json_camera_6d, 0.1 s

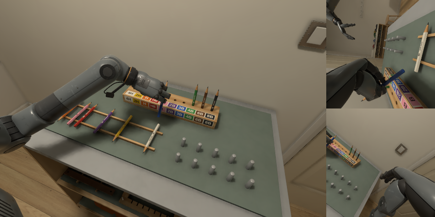R 336 63 291, -5 72 69, 33 -64 69, 96, tips 17 -13 122, 29 106 123, 6 107 125, -18 107 121. L -4 -43 661, 48 22 85, -78 -34 53, 6, tips 17 -36 123, 25 -59 124, 6 -57 125, -14 -42 57. Base. Camera 562, 4 -73 -69
{"right": {"position": [0.336, 0.063, 0.291], "rotation": [-0.944, -0.259, 0.205, 0.327, -0.641, 0.694], "gripper": 0.096, "thumb": [0.017, -0.013, 0.122], "index": [0.029, 0.106, 0.123], "middle": [0.006, 0.107, 0.125], "ring": [-0.018, 0.107, 0.121]}, "left": {"position": [-0.004, -0.043, 0.661], "rotation": [-0.403, 0.915, -0.013, -0.777, -0.335, 0.532], "gripper": 0.006, "thumb": [0.017, -0.036, 0.123], "index": [0.025, -0.059, 0.124], "middle": [0.006, -0.057, 0.125], "ring": [-0.014, -0.042, 0.057]}, "base": [0.000, 0.000, 0.000]}

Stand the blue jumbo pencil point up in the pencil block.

{"right": {"position": [0.336, 0.062, 0.291], "rotation": [-0.944, -0.259, 0.205, 0.327, -0.641, 0.694], "gripper": 0.096, "thumb": [0.017, -0.013, 0.122], "index": [0.029, 0.106, 0.124], "middle": [0.006, 0.107, 0.125], "ring": [-0.018, 0.107, 0.121]}, "left": {"position": [0.030, -0.062, 0.672], "rotation": [-0.319, 0.913, 0.256, -0.733, -0.409, 0.544], "gripper": 0.000, "thumb": [0.018, -0.046, 0.121], "index": [0.025, -0.053, 0.123], "middle": [0.006, -0.051, 0.122], "ring": [-0.013, -0.042, 0.056]}, "base": [0.000, 0.000, 0.000]}
